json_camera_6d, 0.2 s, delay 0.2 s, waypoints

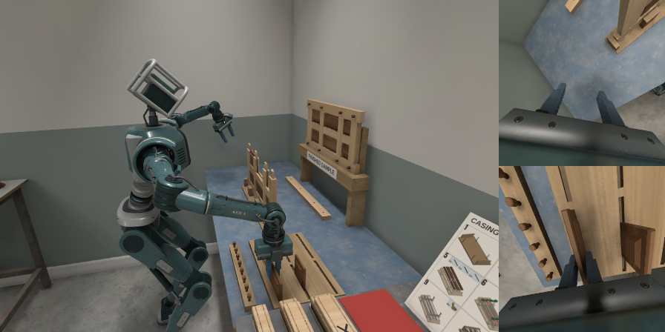R 77 341 903, 3 94 33, 98 -9 19, 16. L -124 -174 1730, 39 79 48, -59 61 -52, 59. Base. Camera 692, -3 -94 -33
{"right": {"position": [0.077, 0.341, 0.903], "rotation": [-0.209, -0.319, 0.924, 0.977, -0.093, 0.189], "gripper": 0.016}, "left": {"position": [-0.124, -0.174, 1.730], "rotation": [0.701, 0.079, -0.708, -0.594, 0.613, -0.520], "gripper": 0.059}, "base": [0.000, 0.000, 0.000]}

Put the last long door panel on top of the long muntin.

{"right": {"position": [0.076, 0.342, 0.903], "rotation": [-0.210, -0.315, 0.926, 0.977, -0.105, 0.186], "gripper": 0.000}, "left": {"position": [-0.124, -0.174, 1.731], "rotation": [0.695, 0.081, -0.715, -0.599, 0.616, -0.512], "gripper": 0.059}, "base": [0.000, 0.000, 0.000]}
